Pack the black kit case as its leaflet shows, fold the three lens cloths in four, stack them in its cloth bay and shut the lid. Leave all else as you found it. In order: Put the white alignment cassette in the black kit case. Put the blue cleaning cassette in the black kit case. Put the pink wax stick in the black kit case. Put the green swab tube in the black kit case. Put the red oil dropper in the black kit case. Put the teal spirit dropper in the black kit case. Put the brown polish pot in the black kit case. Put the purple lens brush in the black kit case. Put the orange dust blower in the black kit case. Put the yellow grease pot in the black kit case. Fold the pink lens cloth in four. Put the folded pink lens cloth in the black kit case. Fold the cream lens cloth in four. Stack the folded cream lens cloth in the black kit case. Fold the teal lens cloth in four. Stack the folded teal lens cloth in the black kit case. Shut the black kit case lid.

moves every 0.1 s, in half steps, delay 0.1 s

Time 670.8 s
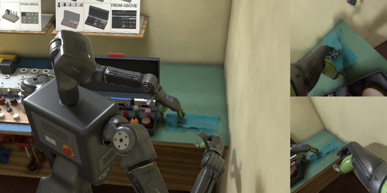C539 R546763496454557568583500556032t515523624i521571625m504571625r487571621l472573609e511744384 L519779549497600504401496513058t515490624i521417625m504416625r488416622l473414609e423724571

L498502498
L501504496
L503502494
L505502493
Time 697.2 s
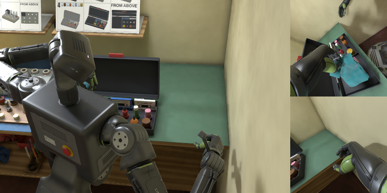C539 R546763496454557568583500556032t515523624i521571625m504571625r487571621l472573609e511743383 L427739557500600500401500514000t516457622i522442625m505443625r488448622l472445609e329698555

L521524497
L519524497
L516522499
L514524500
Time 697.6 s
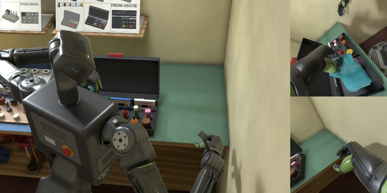C539 R546763496454557568583500556032t515523624i521571625m504571625r487571621l472573609e511743383 L431744557500600500401500514000t516457622i522442625m505443625r488448622l472445609e332699558

L514524500
L514524498
L514524498
L508524499
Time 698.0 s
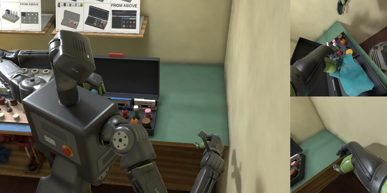C539 R546763496454557568583500556032t515523624i521571625m504571625r487571621l472573609e511743383 L434749557500600500401500514000t516457622i522442625m505443625r488448622l472445609e335700561

L502522500
L496518501
L489518502
L485518504
